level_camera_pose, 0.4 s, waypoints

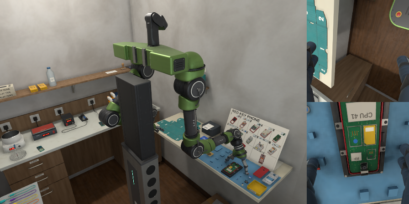R 504 1009 1109, -5 100 7, -60 -9 79, 126, tips 0 -75 145, 12 74 146, -12 74 147. L -32 921 1381, 33 89 30, -66 45 -60, 126, tips 0 75 145, 12 -74 147, -12 -74 147. Base. Camera 1931, -2 41 91, 100 6 0
R626752527495600507440491579126t500500500i500500500m500500500 L492730595533589530434545440126t500500500i500500500m500500500 B500500500

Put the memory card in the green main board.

R636752537495600507440491579126t500501500
